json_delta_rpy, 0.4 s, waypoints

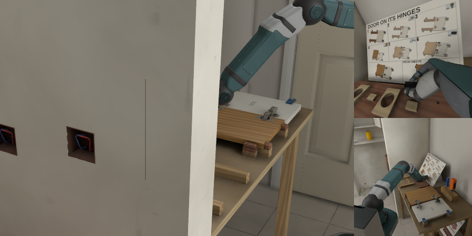R 849 -113 64, 67 43 -60, 53 -85 -2, 9, tips 15 30 124, 16 63 125, 6 45 65. Base. Camera 1493 1289 825, -41 -81 -41, -90 44 2

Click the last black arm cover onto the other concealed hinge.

{"arm": {"position": {"x": -37.1, "y": 3.8, "z": 46.2}, "rotation": {"roll": -16.2, "pitch": 10.8, "yaw": 10.1}, "grip": 0.00, "thumb": {"thumb_x": 1.0, "thumb_y": 7.0, "thumb_z": -1.5}, "index": {"index_x": 0.8, "index_y": -6.1, "index_z": -1.7}, "middle": {"middle_x": 0.0, "middle_y": 0.0, "middle_z": -0.2}}, "base": {"forward": -0.2, "left": 0.0, "turn_left": 0.0}}
